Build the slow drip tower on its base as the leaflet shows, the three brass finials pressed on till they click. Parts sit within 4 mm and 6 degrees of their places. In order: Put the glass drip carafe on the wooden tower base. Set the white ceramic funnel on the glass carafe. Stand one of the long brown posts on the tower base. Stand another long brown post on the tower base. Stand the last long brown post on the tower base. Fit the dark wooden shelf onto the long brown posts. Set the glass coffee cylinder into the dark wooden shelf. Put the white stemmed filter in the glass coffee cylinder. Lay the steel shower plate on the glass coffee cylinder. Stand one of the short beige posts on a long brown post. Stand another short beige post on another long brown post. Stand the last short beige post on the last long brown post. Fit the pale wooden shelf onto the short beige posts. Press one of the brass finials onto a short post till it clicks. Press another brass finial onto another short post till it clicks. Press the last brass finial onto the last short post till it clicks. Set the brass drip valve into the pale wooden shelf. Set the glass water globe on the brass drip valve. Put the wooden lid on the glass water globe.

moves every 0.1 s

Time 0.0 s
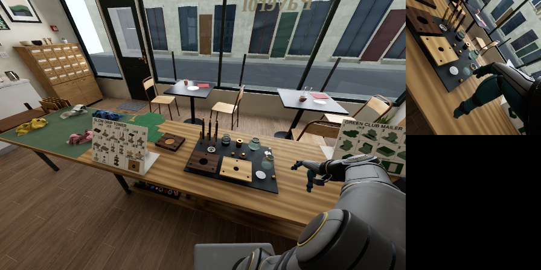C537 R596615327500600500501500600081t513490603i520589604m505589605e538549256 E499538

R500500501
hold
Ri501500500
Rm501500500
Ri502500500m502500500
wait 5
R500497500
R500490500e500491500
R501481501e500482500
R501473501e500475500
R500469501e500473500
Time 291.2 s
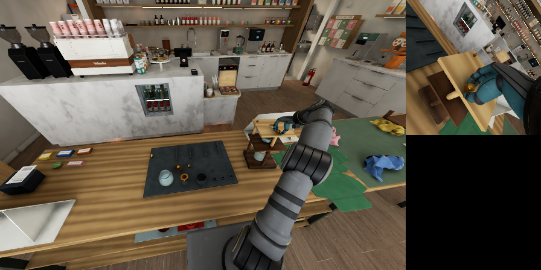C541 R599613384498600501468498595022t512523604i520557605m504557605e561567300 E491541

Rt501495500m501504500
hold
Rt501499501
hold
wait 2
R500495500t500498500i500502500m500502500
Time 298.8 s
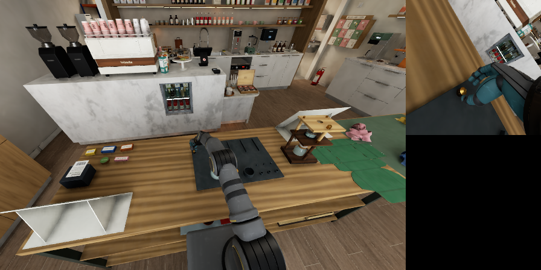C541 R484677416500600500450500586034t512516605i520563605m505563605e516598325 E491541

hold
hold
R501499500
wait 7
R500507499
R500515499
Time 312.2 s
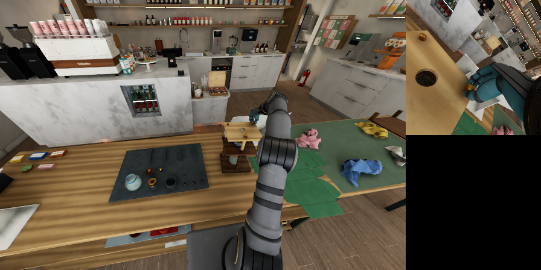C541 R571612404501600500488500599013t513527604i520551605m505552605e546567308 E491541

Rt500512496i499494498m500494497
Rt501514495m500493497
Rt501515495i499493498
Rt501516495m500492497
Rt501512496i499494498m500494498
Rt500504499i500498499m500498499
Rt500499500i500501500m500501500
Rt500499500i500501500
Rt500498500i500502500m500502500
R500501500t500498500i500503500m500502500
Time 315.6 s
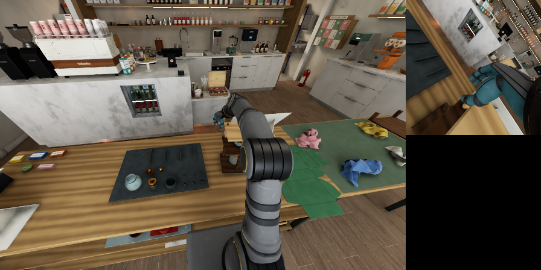C541 R519612395500600500462500592034t513516604i520563605m505563605e529555294 E491541

R437533487500489500500
R437534487500489500500
R439535487500489501500
R439536487500489501500
R440537487500490501500
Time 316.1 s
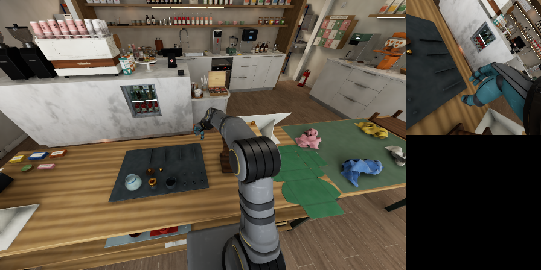C541 R492627390500600500448500585034t513516604i520563605m505563605e524557296 E491541

R440537487500490500500
R440538487500490500500
R441539488500489500500
R442540488500489501500
R443541488500490501500
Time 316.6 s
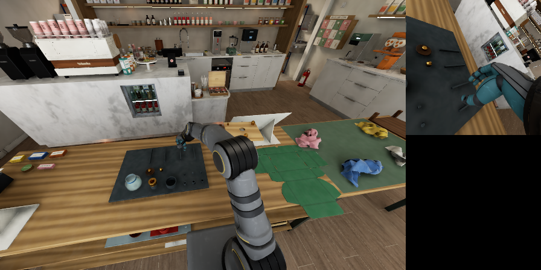C541 R467643385500600500435500576035t513516604i520563605m505563605e516563303 E491541

R444542488500490501500
R444543488501491500500
R445545488501491500500
R448546488500491501500
R453546490500492501500
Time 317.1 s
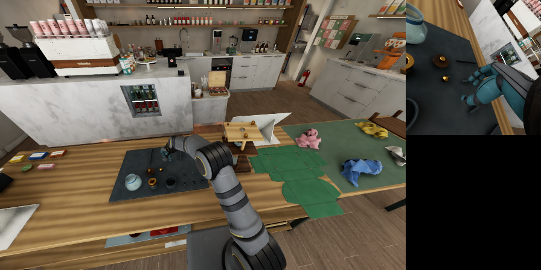C541 R444661381501600500426501567035t513516604i520563605m505563605e504576310 E491541

R462542492500493501500
R471536494501495501500
R483527496501496501500
R491519498
R497511499
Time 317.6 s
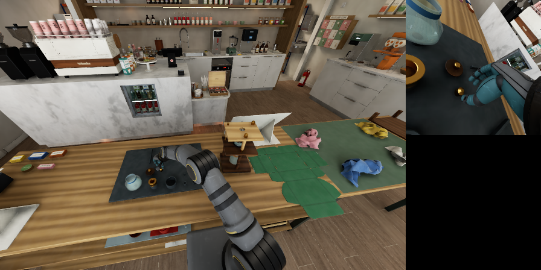C541 R432676379500600500421500561035t513516604i520563605m505563605e498588313 E491541

hold
R501501500500500500500
hold
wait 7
R501507501
R501515501
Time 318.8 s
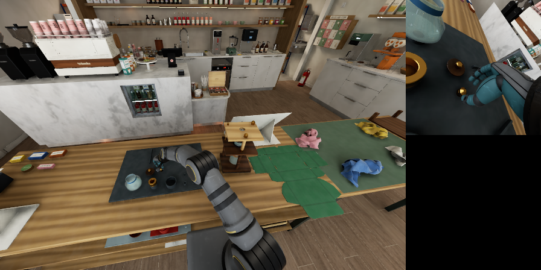C541 R432677379500600500421500561035t513516604i520563605m505563605e497589314 E491541

R501520501
R501520500
R501513500
hold
R501502500
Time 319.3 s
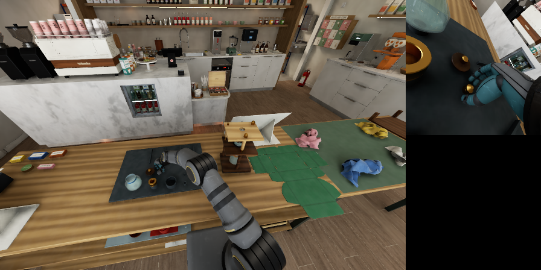C541 R432684379500600500421500561035t513516604i520563605m505563605e497594315 E491541

hold
hold
hold
Rt500506500i500495500m500495500
Rt500511500i500490500m500490500
Ri500490500m500489500
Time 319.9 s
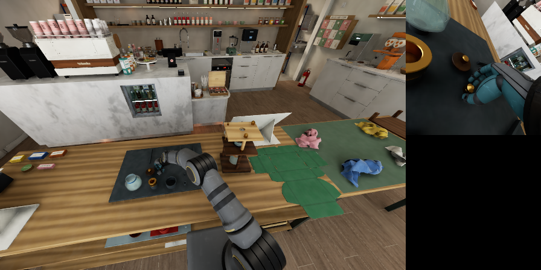C541 R432684379500600500421500561025t513521604i520558605m505559605e497594316 E491541

Rt500504499i500499500m500499500
Rt501509498i499497499m500497499
Rt502515495i499494498m500495497
Rt502515495i499492498m500493497
Ri499492498m500493498
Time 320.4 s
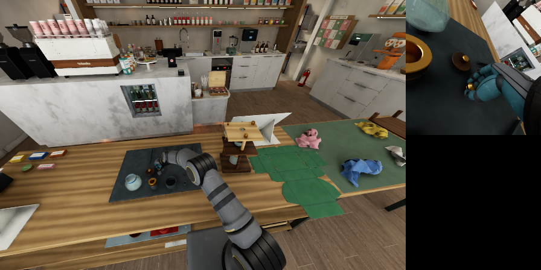C541 R432684379500600500421500561013t513529603i520554605m505554604e497594316 E491541

Rt501513496i499492498
hold
hold
hold
R503491500
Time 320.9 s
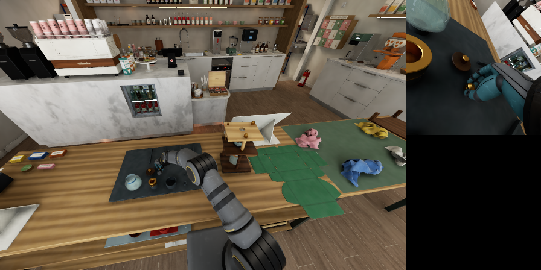C541 R432684379500600500421500561012t513529604i520554605m505554605e497594316 E491541

R507481501
R517470504500501500500
R527462508
R538457511500502500500t500508497i499495498m500496498e524464495
R545454512499502500500t500509497
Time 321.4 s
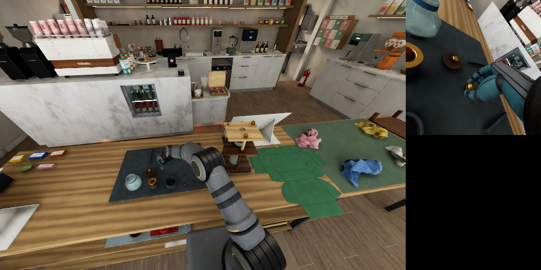C541 R439673381500600501421500562013t513528604i520554605m505554605e503584314 E491541

R550454513499503500500t500511496i498494498m500495498
R552454514499503500500t501513496i498493499m500494498
R553455514500503500500t501514495i499493498
R554455514500503500500
R554456514500503499500i499492497m500493497
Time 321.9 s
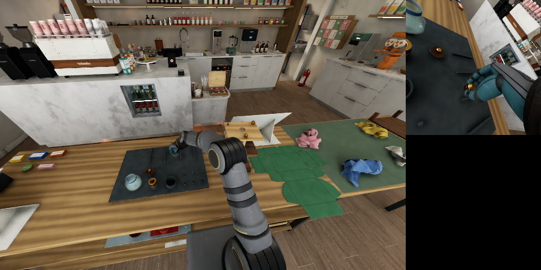C541 R460654386499600500424499565012t512529603i520553605m505554605e516570311 E491541

R555457514499503499500
R555458514499503499500
R556458514499503500500
R556459515500503500500
R555459515500504500500
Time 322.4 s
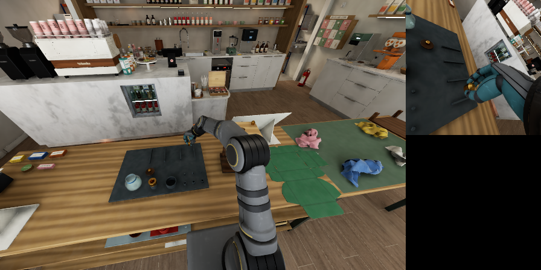C541 R483637391500600500427500568012t512529603i520553605m506554604e526563305 E491541

R555460515
R556460515500504500500
R557461515t503513495i498493498
R557461515500503500500
R557462515499503500500
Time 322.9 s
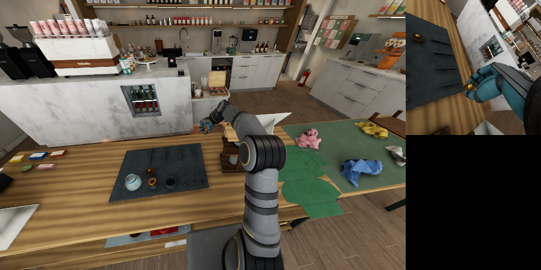C541 R506620397500600500430500572012t513529603i520553605m506553604e534561303 E491541

R558463516499503500500
R557466516500503500500
R555470515500503500500
R547476512
R539484510
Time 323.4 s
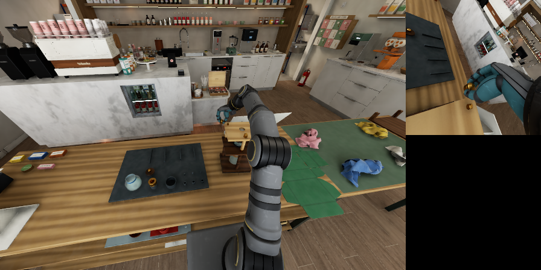C541 R529607402500600500433500574012t514529603i520554605m505553604e540566308 E491541

R528493507500501499500
R518500505
R509502502t500513496
hold
hold
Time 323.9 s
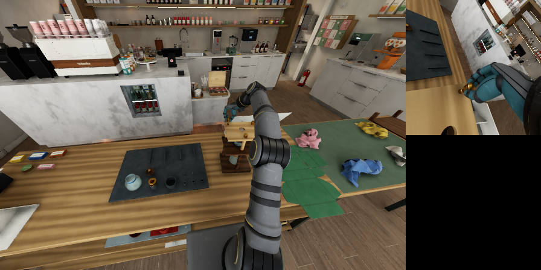C541 R536606404500600500434501575012t513528604i520553605m505553604e543569310 E491541

hold
Rt501508498i499495499m500496499
hold
hold
hold
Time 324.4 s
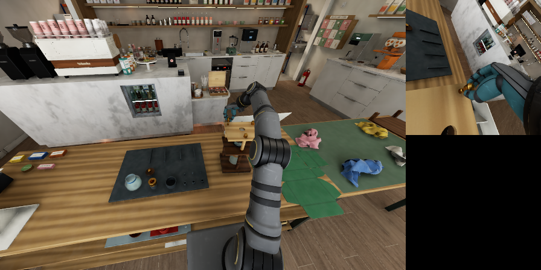C541 R536606404500600500434501575013t513528604i520553605m506553605e543569310 E491541

hold
R501501500500500502500
R501503500500500504500
R501505500500500506500
R500506499499500506500
R500507499
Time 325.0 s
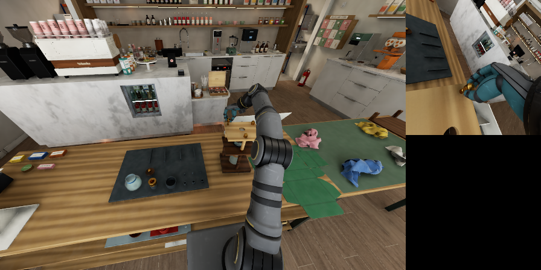C541 R536607404495600500434497575013t513528604i520553605m506553605e544569310 E491541

R500507499
R500507500
R500507500
R500506500
R501506500
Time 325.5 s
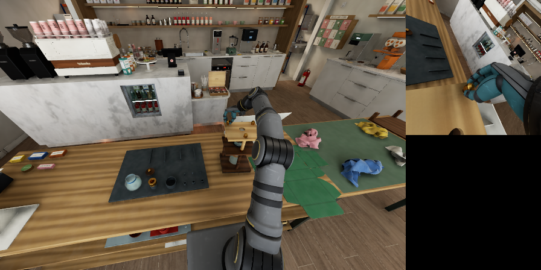C541 R536610404494600499434496575013t513528604i520553605m506553605e545569310 E491541

R501506500
R500507500
R500506500
hold
Rt500510496
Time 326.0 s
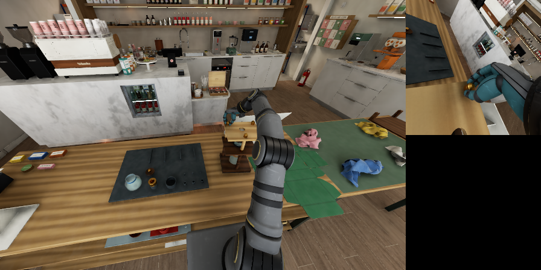C541 R536612404494600499434496575013t513528604i520553605m506553605e545569310 E491541

Rt501512496i499494498m499495498
Rt501513496i499493498
Rt501513495i499493497m500494497
Rt501510496i499495498m500496498
Rt500503499i500498500m500499500
Rt500499500i500501500m500501500
Rt500499500i500501500m500501500
Rt500498500i500502500m500502500
Rt500498500i500503500m500502500
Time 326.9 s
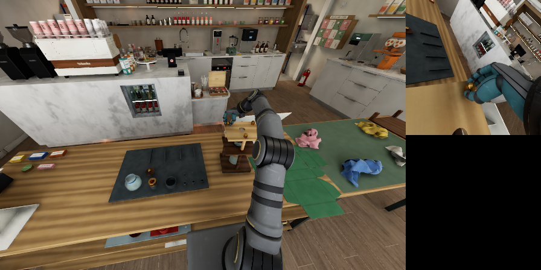C541 R536613404494600499434496575016t512526604i520555605m505555604e545569310 E491541

Rt500493500i500506500m500506500
hold
Rt500494501m500504501
hold
hold
hold
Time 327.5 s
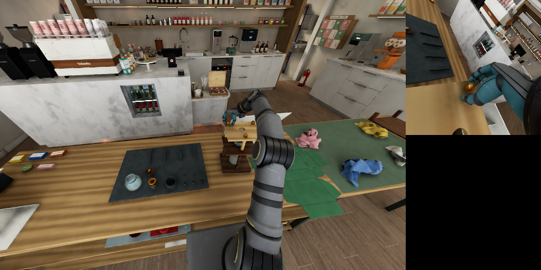C541 R536613404494600499434496575030t512518605i520561605m505561605e545569310 E491541

R500491500t501494500i500505500m500505500
R499482499t501489500i500511500m500510500
R493476496500499500500t500486500i500514500m500513500
R484478492500498500500t500490500
R470488485500496500500
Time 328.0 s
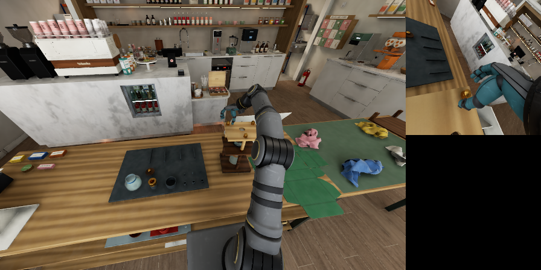C541 R533606402494600499433496574058t513504605i520575605m505574605e544568309 E491541

R458500479501495500500
R449512474501493499500
R444519471500493499500
R443524470500492499500
R443527470500491499500
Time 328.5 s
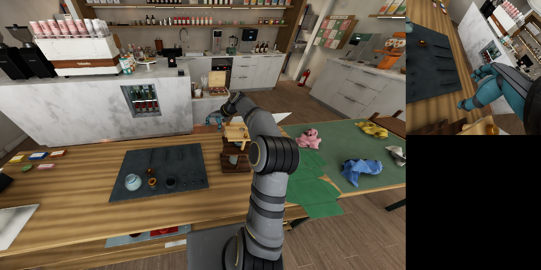C541 R511612392495600499426497567060t513503605i520576605m505575605e538559300 E491541

R443529471500491499500
R444531471500491499500
R444531472500491500500
R444532472500490500500
R445533472501490499500
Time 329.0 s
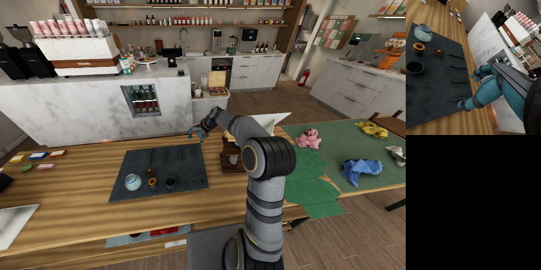C541 R488625381496600499418497557060t513503605i520576605m505575605e532556296 E491541

R445533472501490499500
R446534472501490499500
R446534472500490499500
R446535472500491499500
R446535472500491500500e478510512
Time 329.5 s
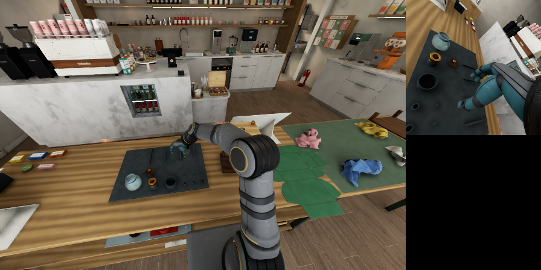C541 R464639370498600499410499545060t513503605i520576605m505575605e526559299 E491541

R447536473501491500500
R447537473501491500500
R447537473501491499500
R448537473500492499500
R450537474500492499500
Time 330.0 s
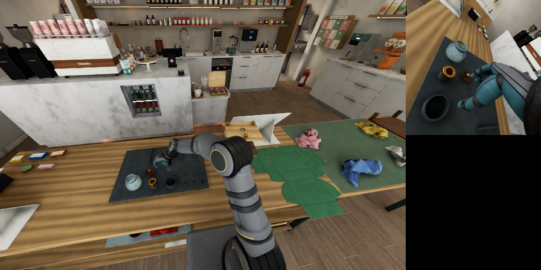C541 R442655359499600499406500533060t513503605i520576605m505575605e515565305 E491541

R454536476501493500500
R462532480501494500500
R470526484501495500500
R480519490
R487514494
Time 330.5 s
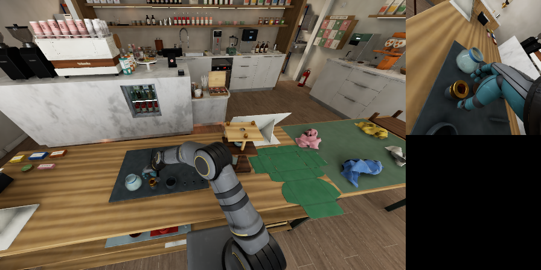C541 R428667352500600500403500526060t513503605i520576605m505575605e505574309 E491541

R494508497500499501500
hold
hold
R501500500
hold
hold
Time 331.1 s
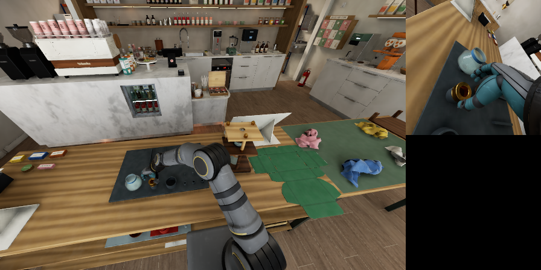C541 R427669352500600500403500525060t513503605i520576605m505575605e504576310 E491541

hold
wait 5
R502506500
R503512499
R503517499499500499500
R502518500
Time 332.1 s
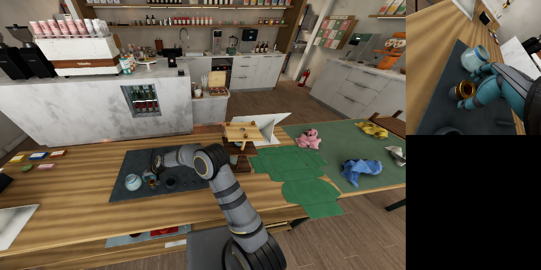C541 R427673351500600500403500525060t513503605i520576605m505575605e504578311 E491541

R502512500
R501507500500500500500
hold
R501500500
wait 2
Rt500504500i500494500m500495500
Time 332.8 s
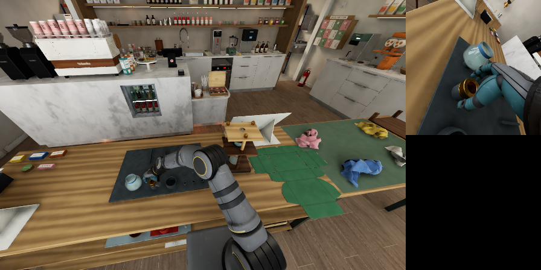C541 R427676351500600500403500525060t513503605i520576605m505575605e503580312 E491541

hold
Rt500504500i500494500m500495500
Rt500504500i500495500m500495500
Rt500504500i500495500m500495500
Rt500504500i500495500m501495500
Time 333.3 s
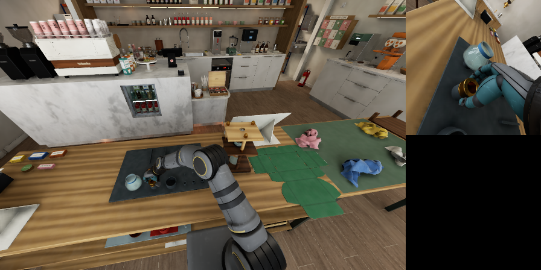C541 R427675351500600500403500525046t513509605i520567605m505567605e503580312 E491541

Rt500504500i500495500m501495500
Rt500504500i499500500m500498500
Rt500504500i500501500m500500499
Ri500498500m500497499
Rt500511498i499492499m500493498
Rt501518496i499489498m500489497
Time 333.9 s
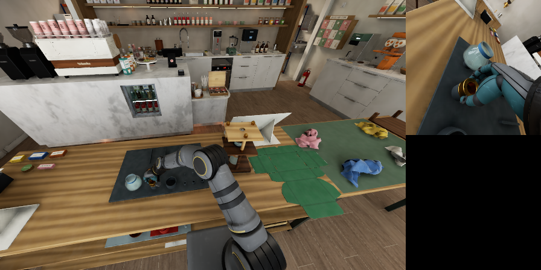C541 R427675351500600500403500525039t513513605i520565605m506565605e504580312 E491541

Rt501519496i499489498m499489497
Rt501520496i499488498m499488497
hold
hold
hold
R501490500
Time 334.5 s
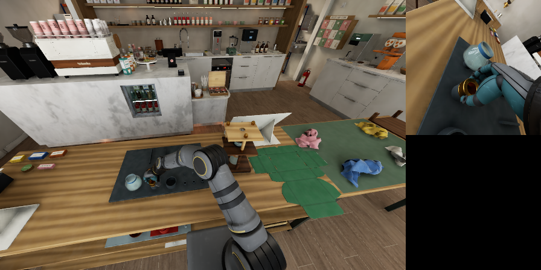C541 R427675351500600500403500525037t513514604i520563605m505563605e504580312 E491541

R502479501
R506464502500501500500
R512454504
R523448508500503500500
R535447512500504500500
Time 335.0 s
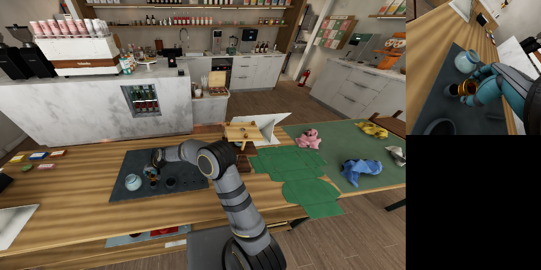C541 R432660353500600500404500527037t513513605i520563605m505563605e507571307 E491541

R546449516500504500500
R552451518500504500500
R555454520500505500500
R556456520500505500500
R557458520499505500500
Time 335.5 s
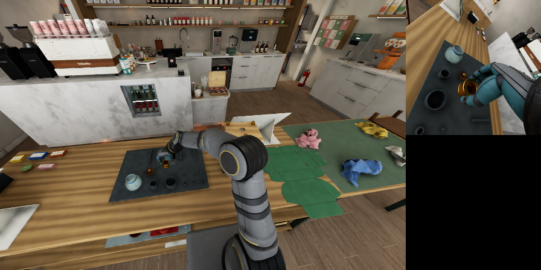C541 R453641360500600500406500533037t513513605i520563605m505563605e520559299 E491541

R559460521499505500500
R559461521499506500500
R560462521500506500500
R560462521500506500500
R561463522500506500500
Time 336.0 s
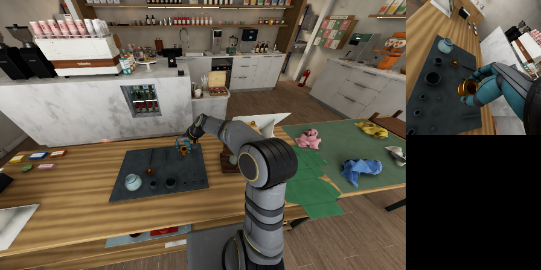C541 R477625368499600500409499541037t513513605i520563605m505563605e529554291 E491541

R561464522500506500500
R562465523500506499500
R562466522500506499500
R562467522500506500500t500521495
R563468522500505500500
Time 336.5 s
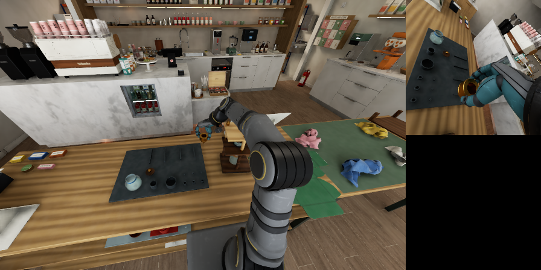C541 R503611377500600500413499549037t512513604i520563605m505563605e534553289 E491541

R563470523500505500500
R564472523499505500500
R564474523500506500500
R565476523500506500500
R565478523500505500500
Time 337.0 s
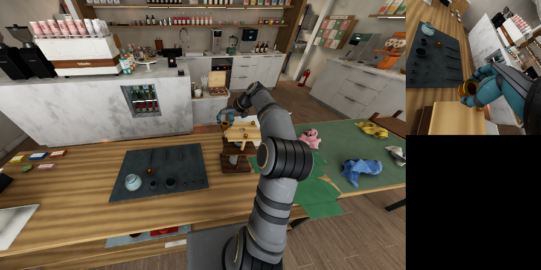C541 R529599385499600500417499555037t511513604i520562605m505563605e540557295 E491541

R565483523500505500500
R563490523500504500500
R554501519500504499500
R542510515500503499500
R526515509
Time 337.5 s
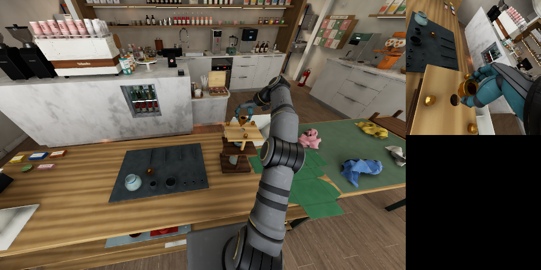C541 R552598393500600500420500560037t511513604i520562605m505563605e550568307 E491541

R514515504501502500500t503521496m501490498
R506510502
R501504500
hold
hold
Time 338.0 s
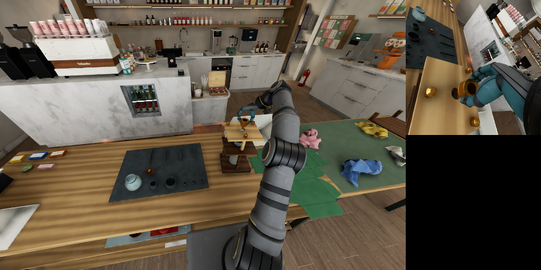C541 R554602394500600501421499561037t512513604i520562605m506563606e551569308 E491541

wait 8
R500500500499500499500
R498502501499500498500
R497504501499500498500
R497505501499500498500t504521496m499489497
R498506501
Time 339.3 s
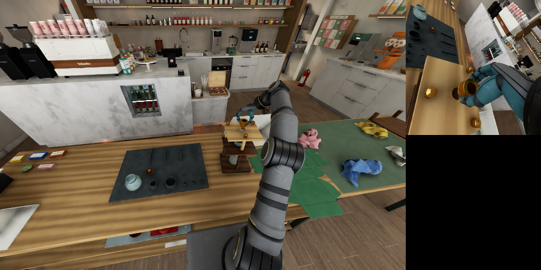C541 R554603394502600499421502561037t513513605i520562605m506563606e550569308 E491541

R499506500
R500506500
R500506500
R500506500t500521495m500490497
R500506500
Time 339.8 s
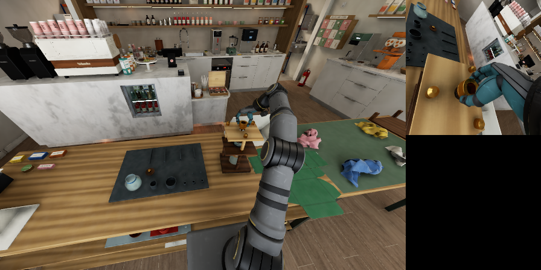C541 R553606394502600499421503561037t514513605i520562605m506563606e550569308 E491541

R501506500
R501506500
R500506500
R500506500
R500507500
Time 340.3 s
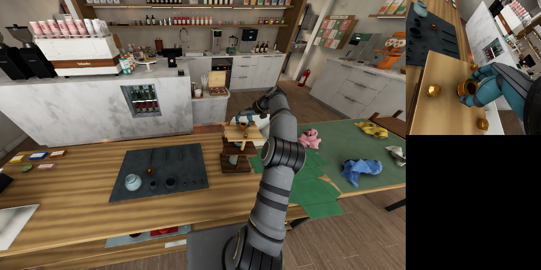C541 R553609394502600499421502561037t513513604i520562605m506563606e550569307 E491541

R500506500
R500506500e496500501
R500506500
R500505500
hold
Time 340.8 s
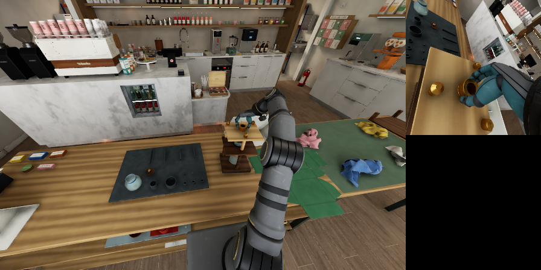C541 R554612394502600499421502561037t513513604i520562605m506563606e550568307 E491541

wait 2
R500501500t500511499i499495499m500495499
Rt501500500i500499500m500499500
Rt500499500i500501500m500501500
Rt500499500i500502500m500502500
Rt500499500i500502500m500502500
Rt500498500i500503500m500503500
Rt500493500i500508500m500508500
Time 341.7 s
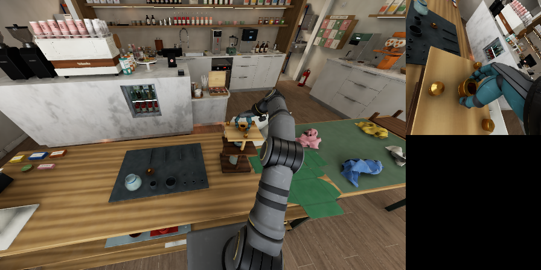C541 R554612394502600499421502561043t513510605i520565605m506566606e549568307 E491541

Rt500495500
Rt499497500
hold
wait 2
R500490500t500495500i500506500m500505500
R498481499t500494500i500507500m500507500
